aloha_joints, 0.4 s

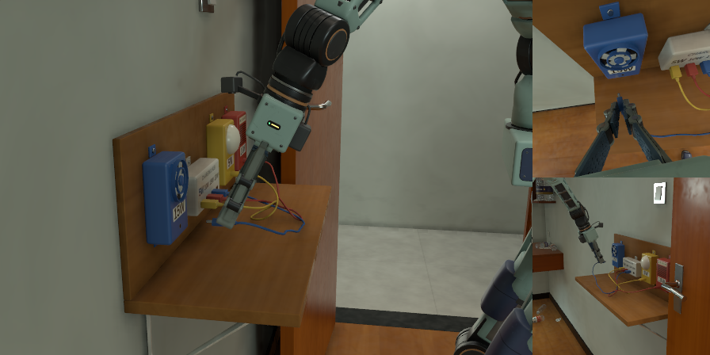R joints -52 43 -3 89 -27 29 57, 505 453 108, 42 11 -90, 25 -97 1, 11. Torso joints 405. Camera 204 1205 368, 30 -92 -25, -95 -31 0
[-0.906, 0.753, -0.051, 1.553, -0.475, 0.512, 0.998, 0.08, 0.405]

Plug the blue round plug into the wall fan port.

[-0.903, 0.846, -0.077, 1.413, -0.443, 0.582, 1.049, 0.00, 0.405]
